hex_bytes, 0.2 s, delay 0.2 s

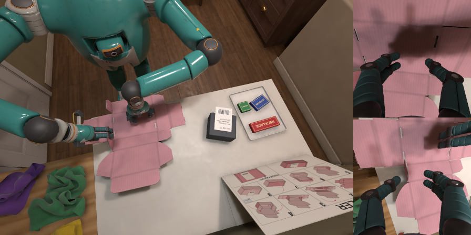R -300 624 155, 23 96 16, 95 -26 18, 48, tips 0 -33 145, 12 32 147, -12 32 147. L -165 698 267, -7 100 -2, 97 7 22, 52, tips 0 37 147, 12 -33 147, -12 -32 147. Base. Camera 751, 0 93 36, 100 0 0

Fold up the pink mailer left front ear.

94391987B91378E80E9DE80080080080080080080080080090E8FF78B9C48387FB9BB800800800800800800800800800800800800
